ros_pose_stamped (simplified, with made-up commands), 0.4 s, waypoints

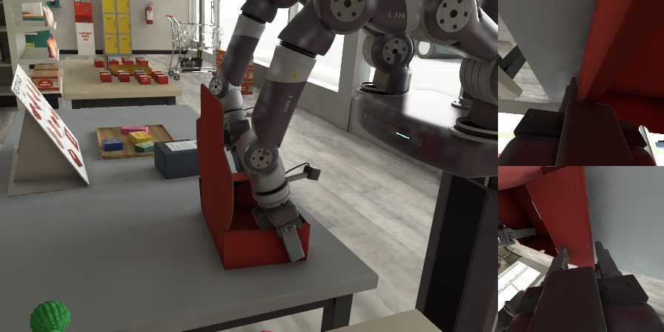R 413 -154 80, -17 52 -83, 3 -84 -54, 54. L 383 121 24, -37 -2 -93, 3 -100 0, 17. Base. Camera 659 834 472, -23 -91 -34, -97 23 4
right_pose: {position: {x: 0.4132, y: -0.1536, z: 0.0804}, orientation: {x: -0.957, y: -0.040, z: 0.078, w: 0.278}}
right_gripper: {position: 0.0536}
left_pose: {position: {x: 0.3825, y: 0.1206, z: 0.0241}, orientation: {x: 0.981, y: 0.015, z: -0.191, w: 0.005}}
left_gripper: {position: 0.0173}
base: {forward: 0.0000, left: 0.0000, turn_left: 0.000}

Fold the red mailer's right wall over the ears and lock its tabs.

right_pose: {position: {x: 0.3988, y: -0.1108, z: 0.0780}, orientation: {x: -0.974, y: -0.036, z: 0.087, w: 0.205}}
left_pose: {position: {x: 0.3793, y: 0.1203, z: 0.0178}, orientation: {x: 0.977, y: 0.013, z: -0.213, w: 0.004}}
left_gripper: {position: 0.0170}
